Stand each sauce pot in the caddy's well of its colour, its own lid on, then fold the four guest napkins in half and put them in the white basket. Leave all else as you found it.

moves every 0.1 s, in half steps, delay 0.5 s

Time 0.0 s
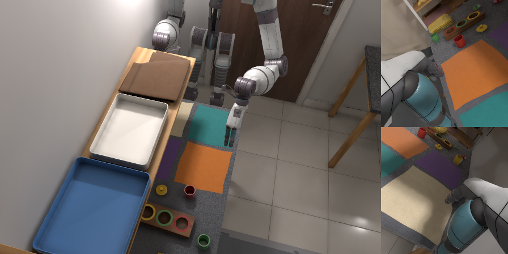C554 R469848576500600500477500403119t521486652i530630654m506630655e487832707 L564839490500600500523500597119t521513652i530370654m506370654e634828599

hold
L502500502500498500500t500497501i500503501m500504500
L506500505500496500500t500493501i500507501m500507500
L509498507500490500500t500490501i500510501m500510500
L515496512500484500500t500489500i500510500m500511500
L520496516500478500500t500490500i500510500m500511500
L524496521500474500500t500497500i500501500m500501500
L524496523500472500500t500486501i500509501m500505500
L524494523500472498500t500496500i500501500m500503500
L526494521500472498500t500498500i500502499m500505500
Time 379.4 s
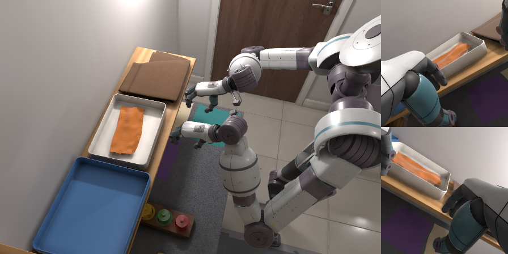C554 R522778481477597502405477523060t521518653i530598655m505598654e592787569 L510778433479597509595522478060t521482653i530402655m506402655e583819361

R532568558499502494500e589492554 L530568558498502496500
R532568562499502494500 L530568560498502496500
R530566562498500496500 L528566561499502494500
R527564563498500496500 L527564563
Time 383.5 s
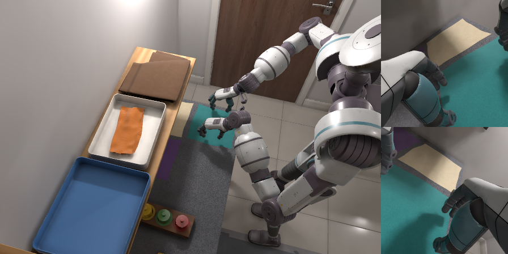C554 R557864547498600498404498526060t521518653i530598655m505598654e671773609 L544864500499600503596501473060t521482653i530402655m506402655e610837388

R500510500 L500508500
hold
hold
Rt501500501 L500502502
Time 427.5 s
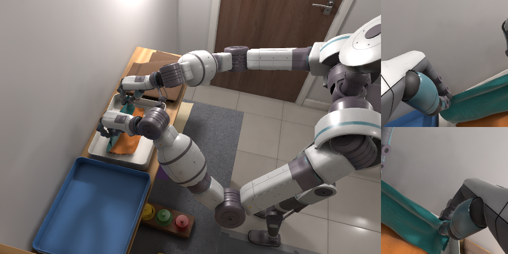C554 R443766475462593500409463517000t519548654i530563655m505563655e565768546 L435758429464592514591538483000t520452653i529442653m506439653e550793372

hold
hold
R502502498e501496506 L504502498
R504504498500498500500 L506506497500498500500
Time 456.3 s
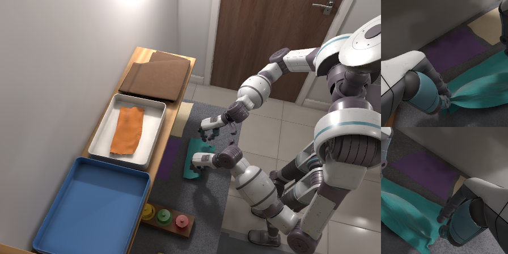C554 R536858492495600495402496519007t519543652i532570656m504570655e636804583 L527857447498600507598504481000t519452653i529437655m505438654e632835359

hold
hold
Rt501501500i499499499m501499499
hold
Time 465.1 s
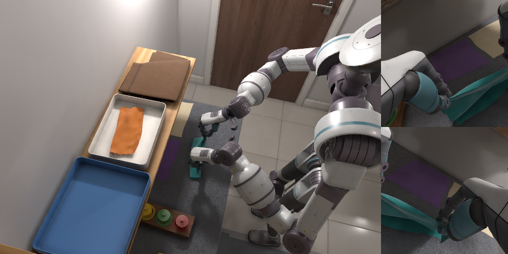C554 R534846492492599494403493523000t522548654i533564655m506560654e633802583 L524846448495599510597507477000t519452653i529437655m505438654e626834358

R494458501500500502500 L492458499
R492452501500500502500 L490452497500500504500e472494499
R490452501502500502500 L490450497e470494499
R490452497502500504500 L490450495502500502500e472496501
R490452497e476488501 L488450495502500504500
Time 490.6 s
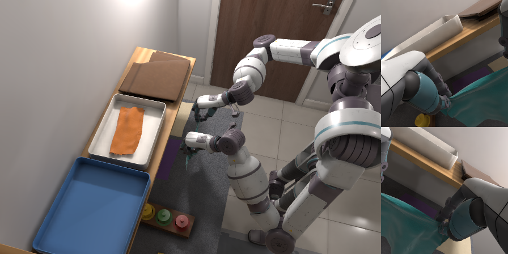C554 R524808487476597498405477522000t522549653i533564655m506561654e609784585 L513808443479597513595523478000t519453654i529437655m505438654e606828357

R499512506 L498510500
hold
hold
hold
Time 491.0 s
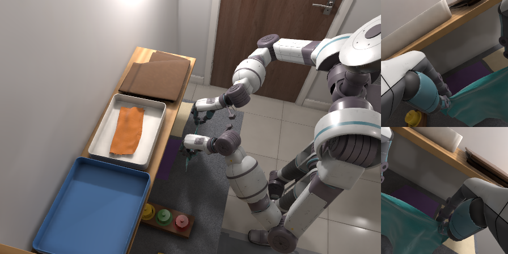C554 R523819492479598498405480522000t522549653i533564655m506561654e615786588 L513819447483598512595520478000t519453654i529437655m505438654e610831360

hold
hold
hold
R500502502
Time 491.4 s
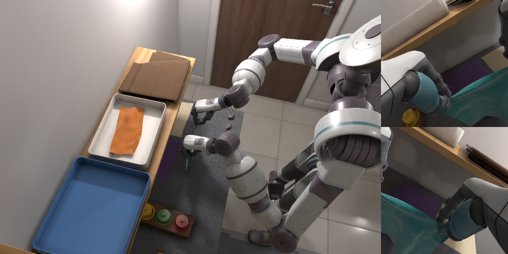C554 R523821492479598498405481522000t522549653i533564655m506561654e616786589 L512821448483598512596519478000t519453654i529437655m505438654e611831360

hold
hold
R502506502500500498500 L500504498
R504512500 L502510498498500498500
R508522499499500494500 L509520495498500496500
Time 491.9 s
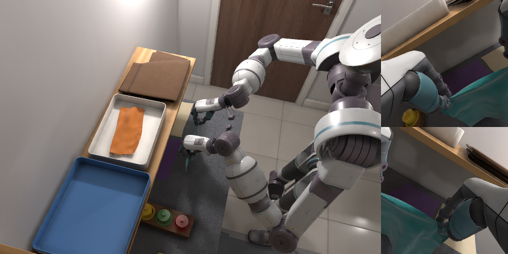C554 R523821492479598498405481522000t522549653i533564655m506561654e616786589 L513821448483598512596519478000t519453654i529437655m505438654e611831360

R516528500499500492500 L515526494499500494500
R526528497499500492500 L525528491497500492500
R535526494497500492500 L533524490497500492500
R541522492497500492500 L539520488497500492500
R543520493499500490500 L541518488499500492500
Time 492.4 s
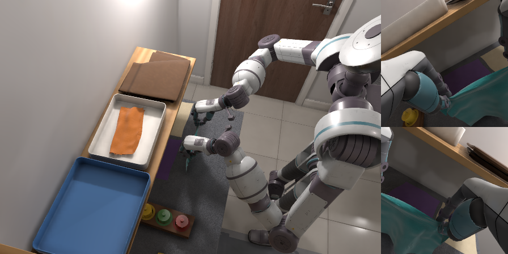C554 R524822492480598497404482523000t522549653i533564655m506561654e616786589 L513823448484598511596518478000t519453654i529437655m505438654e611831360

R543522493499498490500e512502503 L539520488499500492500
R539524492499498492500e512502505 L538522488497500492500
R539526492499500492500e514506502 L538526488497500492500
R539528492499500490500e516510500 L538526488497500492500
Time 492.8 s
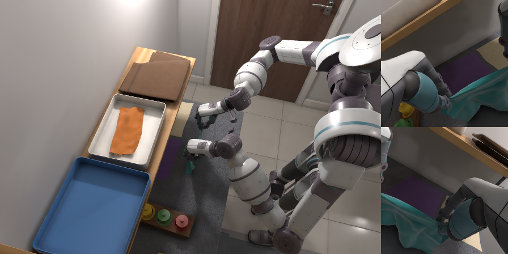C554 R530828491486599495403488523000t522549653i533564655m506561654e619789588 L519828446490599510597512477000t519453654i529437655m505438654e615832359

R539528492499500492500e516510500 L538526488497500492500
R539532494499500492500 L538528488497500492500
R537532494499500492500 L535530490499500492500
R537530494499500492500 L535528490499500494500
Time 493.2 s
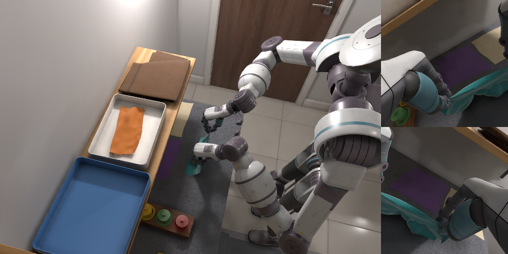C554 R539832489492600494403493522000t522549653i533564655m506561654e622790589 L528832444495599509597507477000t519453653i529437655m505438654e622832356

R537530494499500492500 L536530488499500494500
R537530494499500494500 L536530488499500494500
R537532494499500494500 L535530490497500494500
R539532494499500494500e518506502 L535530490
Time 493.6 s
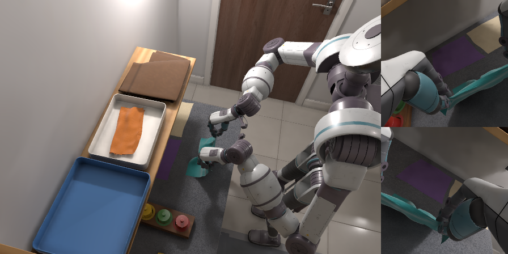C554 R547838487497600493403499523000t522549653i533564655m506561654e625792589 L536838442501600508597501477000t519452653i529437655m505438654e628832353

R539532494499500494500 L535530490498500496500
R535532494 L535532490499500494500
R537534494500500496500 L535532490e530490479
R537534494501500494500 L535532490498500498500e533488477
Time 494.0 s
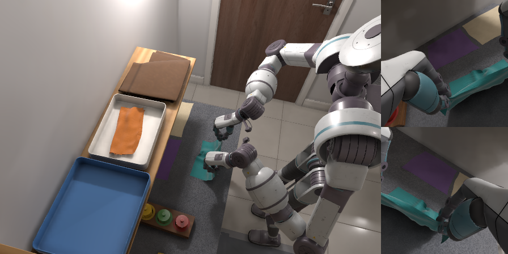C554 R555844485502600492403503523000t522549653i533564655m506561654e629795588 L544844440505600507597496477000t519452653i529437655m505438654e636832350

R535534494 L536532488498500498500e536488480
R535534494498500498500 L533532490e538488482
R537536494498500496500 L533534490498500496500e538490484
R535534494 L533534490
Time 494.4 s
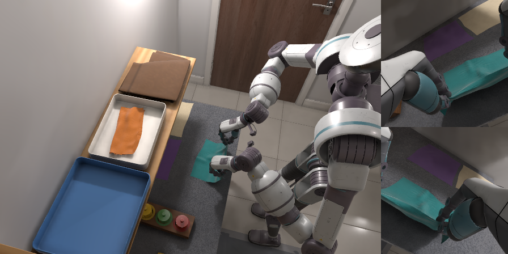C554 R562850483505600491403507523000t522549653i533564655m506561654e633797588 L552851439509599506597493478000t519452653i529437655m505438654e643831348

R535536494 L531534489
R535538494 L533536490
R531534495 L529532491
R525530497 L523528492
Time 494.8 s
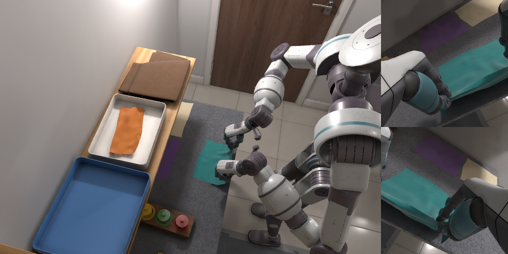C554 R570857481507599490403509523000t522549653i533564655m506561654e637800587 L559857437510599505597491478000t519452653i529437655m505438654e651828344

R518522498e508502501 L515522494
R510516499 L509514495
L504508496
hold
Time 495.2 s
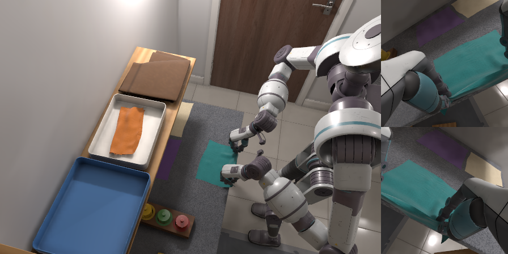C554 R577864480508599491403510523000t522549653i533564655m506561654e642802586 L566864435512599505597490478000t519452653i529437655m505438654e659826341

hold
hold
R502502502t503527488i496484492m501494496
R504502502t501510495i496497497m500506499
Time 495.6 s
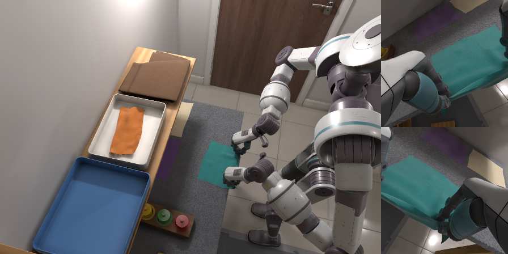C554 R580868479508599490403510523000t522549653i533564655m506561654e645803586 L569868435512599505597490478000t519452653i529437655m505438654e663824339

R506502501t500490499i498515500m500517501
R506502501t499482501i499517501m500521502
R506502501t499479501i498518500m500517501
R504502498t500488501i499509500m500509500
R504502498t500496500i499503500
R504500498i500499500
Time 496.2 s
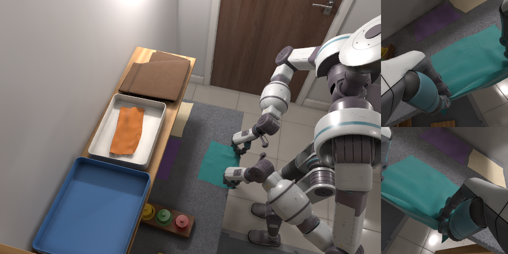C554 R580868479508599490403510523000t522550653i533566655m506562653e645803586 L569868435512599505597490478000t519452653i529437655m505438654e664824339

R506500499t500501500i500499500
hold
R504496500
R502488502
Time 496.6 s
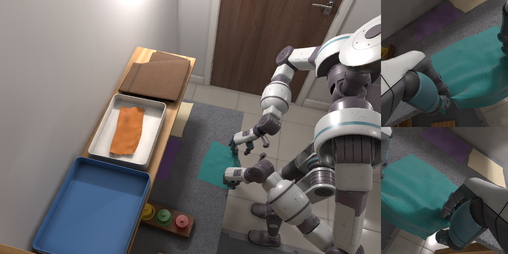C554 R581868479508599491403510523032t521531653i530585655m506583654e646803586 L569868434512599505597490478000t519452653i529437655m505438654e664824339

R502478504
R497470506
R489466509502500500500
R479468512504502502500e481488506
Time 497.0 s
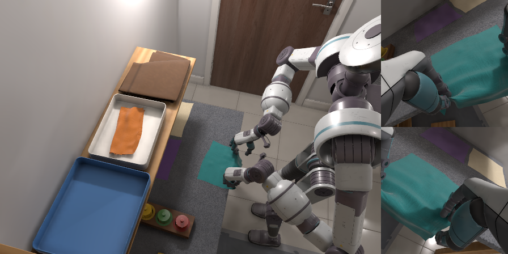C554 R582868479508599491403510523033t521531653i530584655m506585654e646804586 L569868434512599505597490478000t519452653i529437655m505438654e664824339

R472476513504504502500
R470482513504504502500
R479490508502502502500
R485494504502502502500
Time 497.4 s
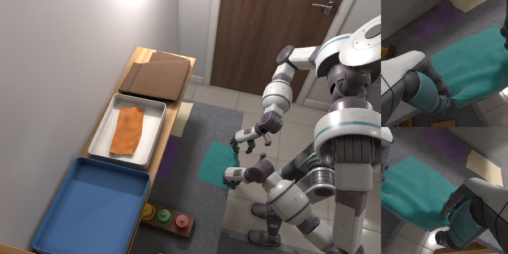C554 R583864480508599491403510523032t521532653i530584655m506585654e646802587 L569868434512599505597490478000t519452653i529437655m505438654e664824339

hold
hold
R500500500
hold
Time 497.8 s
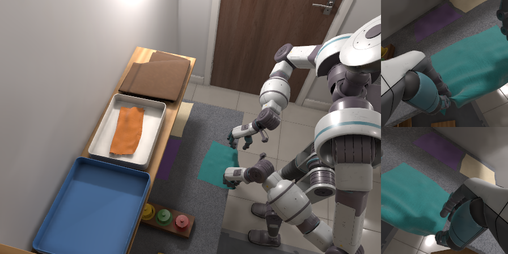C554 R577858482507600493404508525032t521532653i530584655m506585654e643801588 L569868434512599505597490478000t519452653i529437655m505438654e664824339

hold
hold
hold
R500498500
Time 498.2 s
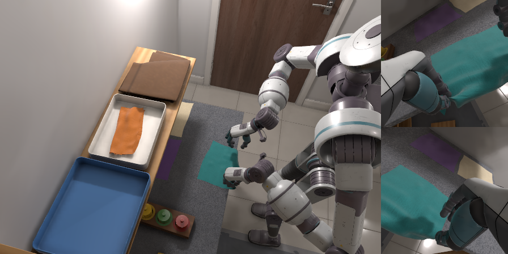C554 R575858483506600493404507526032t521532653i530584655m506585654e642801587 L569868434512599505597490478000t519452653i529437655m505438654e664824339

hold
hold
hold
hold
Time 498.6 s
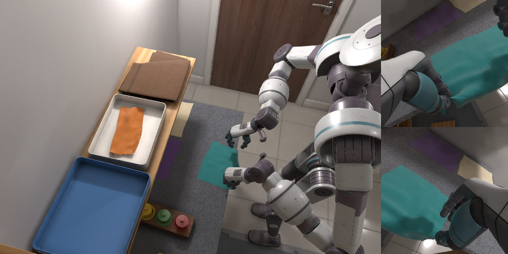C554 R575858483506600493404507526032t521532653i530584655m506585654e642801587 L569868434512599505597490478000t519452653i529437655m505438654e664824339

hold
R494500501
R486502502502502502500
R473504505502504504500
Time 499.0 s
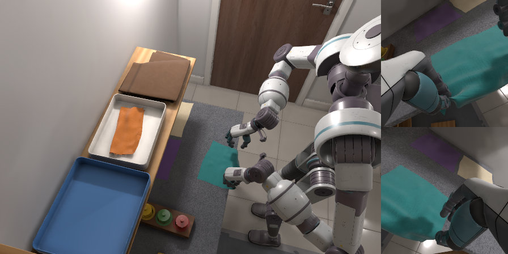C554 R575857483506600493404507526032t521532653i530584655m506585654e642801587 L569868434512599505597490478000t519452653i529437655m505438654e664824339

R461506508503506506500
R451512509503506506500e479506490
R449520509503508506500e477508487
R451530509503510506500e482512482
